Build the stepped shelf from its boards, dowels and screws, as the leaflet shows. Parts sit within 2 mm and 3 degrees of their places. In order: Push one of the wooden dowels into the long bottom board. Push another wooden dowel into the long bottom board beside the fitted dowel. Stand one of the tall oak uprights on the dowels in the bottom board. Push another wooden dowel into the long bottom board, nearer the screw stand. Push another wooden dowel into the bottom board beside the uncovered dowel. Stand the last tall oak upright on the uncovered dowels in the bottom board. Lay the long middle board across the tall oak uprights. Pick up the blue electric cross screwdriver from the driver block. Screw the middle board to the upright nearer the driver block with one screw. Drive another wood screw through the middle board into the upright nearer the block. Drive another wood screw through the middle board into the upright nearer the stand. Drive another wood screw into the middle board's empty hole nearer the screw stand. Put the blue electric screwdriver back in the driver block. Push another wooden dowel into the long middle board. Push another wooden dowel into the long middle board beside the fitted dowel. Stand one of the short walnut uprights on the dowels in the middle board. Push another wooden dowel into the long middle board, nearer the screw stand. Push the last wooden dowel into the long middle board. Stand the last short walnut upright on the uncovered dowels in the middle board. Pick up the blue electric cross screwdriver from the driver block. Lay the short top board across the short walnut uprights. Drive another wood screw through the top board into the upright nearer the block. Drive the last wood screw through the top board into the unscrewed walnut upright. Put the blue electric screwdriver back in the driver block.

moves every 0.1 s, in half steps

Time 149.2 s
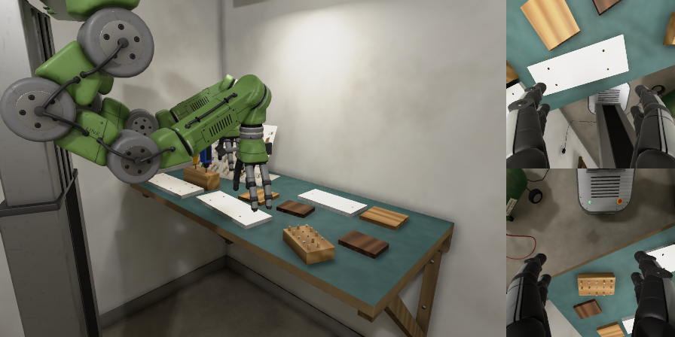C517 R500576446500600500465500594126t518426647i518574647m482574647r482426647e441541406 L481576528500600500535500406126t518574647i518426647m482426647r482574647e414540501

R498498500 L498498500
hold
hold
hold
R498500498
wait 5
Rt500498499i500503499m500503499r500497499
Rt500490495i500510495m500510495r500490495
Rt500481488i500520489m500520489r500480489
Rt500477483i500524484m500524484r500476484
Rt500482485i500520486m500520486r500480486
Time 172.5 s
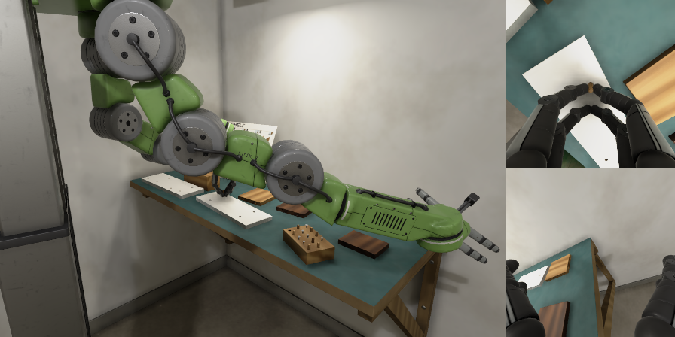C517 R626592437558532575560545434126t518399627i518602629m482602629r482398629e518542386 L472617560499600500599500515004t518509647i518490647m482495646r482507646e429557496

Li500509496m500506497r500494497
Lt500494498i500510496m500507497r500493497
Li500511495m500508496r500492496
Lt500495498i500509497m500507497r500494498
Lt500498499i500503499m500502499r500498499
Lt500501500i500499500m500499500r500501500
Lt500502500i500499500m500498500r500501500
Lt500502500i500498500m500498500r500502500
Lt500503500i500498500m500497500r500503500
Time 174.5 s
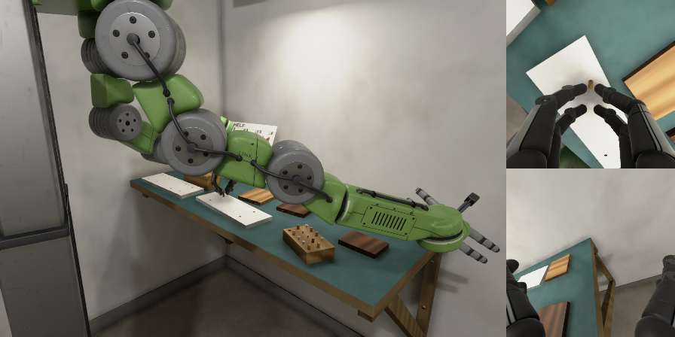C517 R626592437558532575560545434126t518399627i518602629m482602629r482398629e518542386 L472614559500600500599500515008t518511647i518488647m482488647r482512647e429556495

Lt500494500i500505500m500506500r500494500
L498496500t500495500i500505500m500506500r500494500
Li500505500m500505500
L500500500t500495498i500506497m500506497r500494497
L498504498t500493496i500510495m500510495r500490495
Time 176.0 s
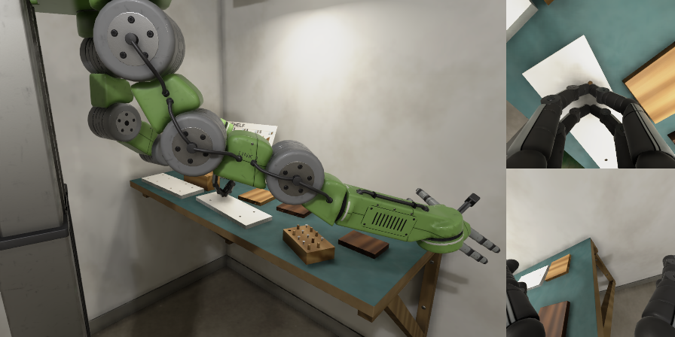C517 R625592436558532575560545434126t518399627i518602629m482602629r482398629e518542386 L472617559500600502599499515000t518502645i518493647m482494647r482505647e428558495

hold
L491528494
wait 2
L493524495
L494518497
L494510499
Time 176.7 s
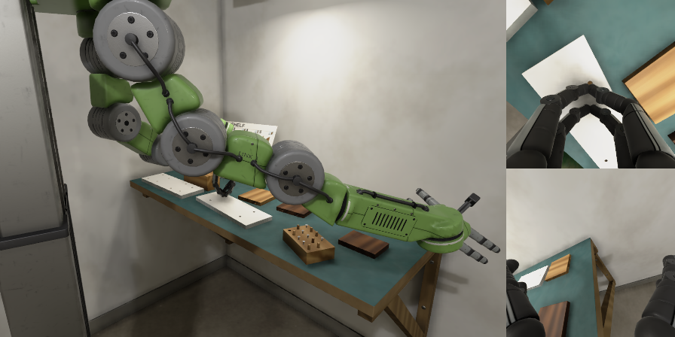C517 R626592436558532575560545434126t518399627i518602629m482602629r482398629e518542386 L472617559500600503599499515000t519502645i518492647m482494647r482505647e429558495

L496504501t500496499
L498500502t500500499i500506497m500505497r500495497
L498496500t500508501i500498499m500497499r500504499
L498496500t500513501i500493499m500491500r500510500
L498494500i500491500m500491500r500510500
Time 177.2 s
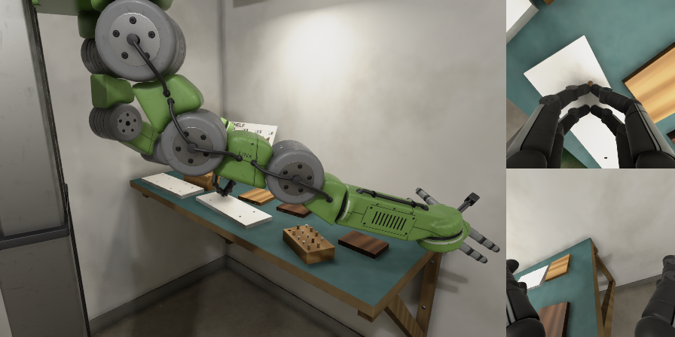C517 R626592437558532575560545434126t518399627i518602629m482602629r482398629e518542386 L472616560500600500599500515002t518509646i518491646m482491646r482509646e429557495

L498492500
L499488496
L507484483500504500500t500501500
L518482467500508500500
L533484441500514500500
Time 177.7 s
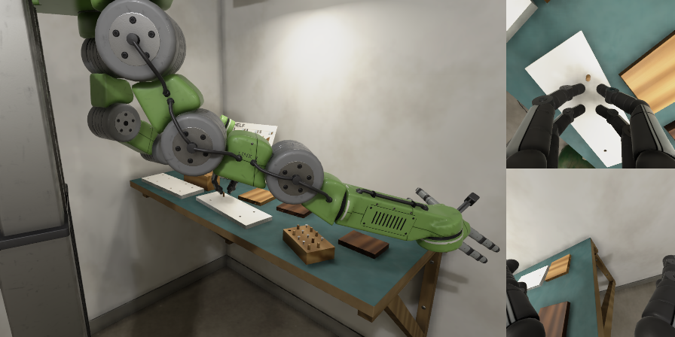C517 R626592437558532575560545434126t518399627i518602629m482602629r482398629e518542386 L474613556500600500599500513016t518516646i518484646m482484646r482516646e429556494

L547486421500518500500
L556488407500522500500
L561490401498524500500
L562492397498526500500
L562492397498526500500
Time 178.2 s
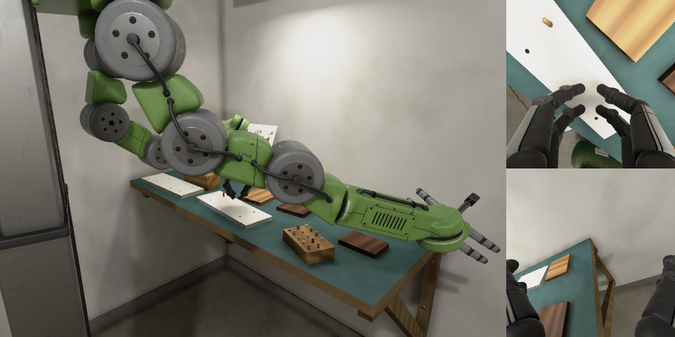C517 R626592437558532575560545434126t518399627i518602629m482602629r482398629e518542386 L489610533499600501600501493016t518516646i518484646m482484646r482516646e430557484

L562492397498524500500
L562492397498524498500
L562492397498526498500
L562490397498526500500
L561490399498524500500
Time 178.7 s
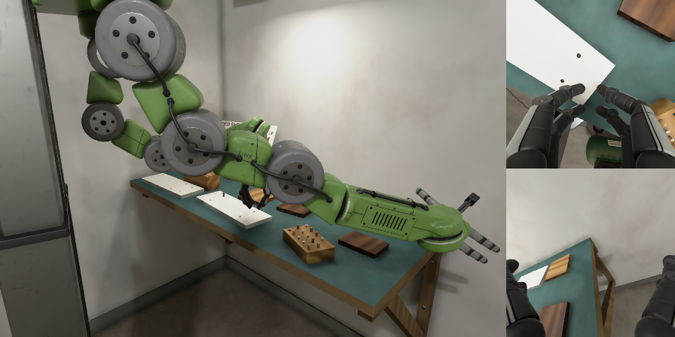C517 R626592437558532575560545434126t518399627i518602629m482602629r482398629e518542386 L506608506499600501595501470016t518516646i518484646m482484646r482516646e435557478

L563490400498524498500
L563492400498524498500
L561492399498524500500
L559492403498524500500
L553496410498522498500
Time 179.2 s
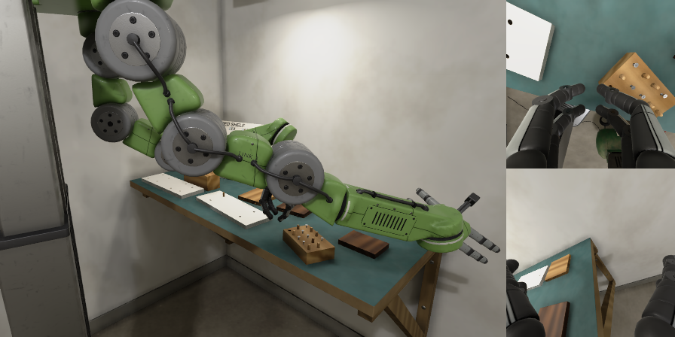C517 R626592437558532575560545434126t518399627i518602629m482602629r482398629e518542386 L523606479499600501586501450016t518516646i518484646m482484646r482516646e447554472

L544502429498518498500
L529508451498514498500
L515510474
L504510491
hold
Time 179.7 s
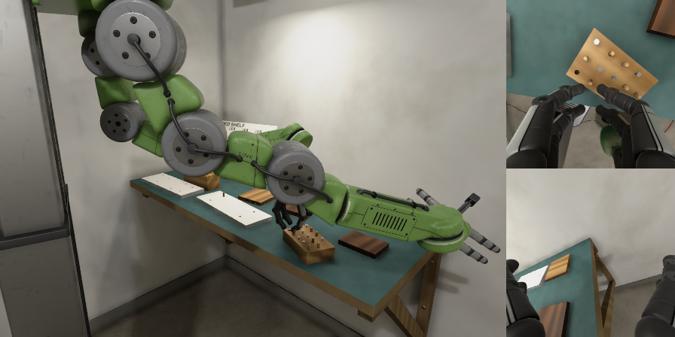C517 R626592436558532575560545434126t518399627i518602629m482602629r482398629e518542386 L530608467500600500581500441016t518516646i518484646m482484646r482516646e453552468

hold
hold
hold
hold
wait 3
L498504502500502500500
